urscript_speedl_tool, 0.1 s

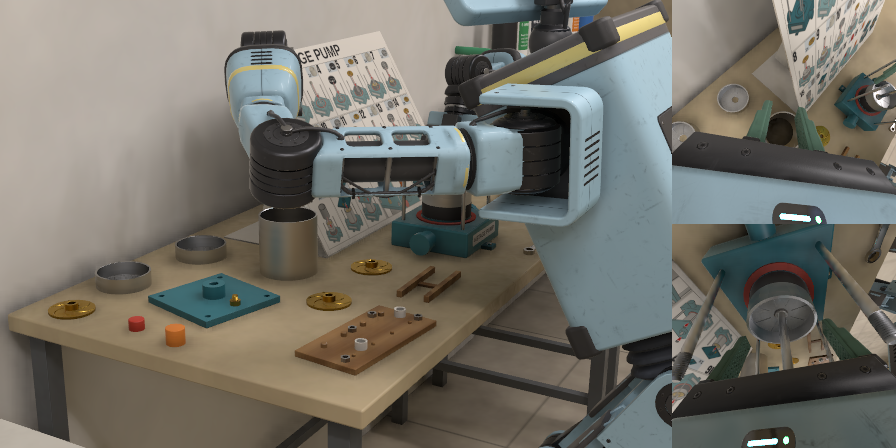R 215 508 1914, -21 90 -37, 87 -1 -50, 101. L -112 384 1758, 0 75 66, 100 0 0, 33. Base. Camera 638, 0 30 95, 100 0 0

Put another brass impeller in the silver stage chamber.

speedl(in_tool([-0.088, -0.003, -0.215, 0.00, 0.00, 0.00]), a=5) # right
rq_move(20) # right
speedl(in_tool([-0.154, -0.211, 0.009, 0.36, 0.01, -0.41]), a=5) # left
rq_move(178) # left
set_base([0.000, 0.000, 0.00])
